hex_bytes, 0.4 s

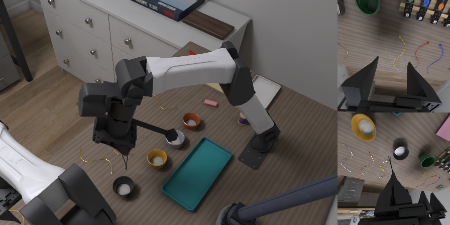R -70 672 435, -26 96 -8, 7 -7 -100, 0. L -269 681 286, 0 100 0, -60 0 -80, 75. Camera 808, 5 76 65, 100 -6 0

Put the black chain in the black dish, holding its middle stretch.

7D49EA83D7E47E37FEFFF800800800800800800000
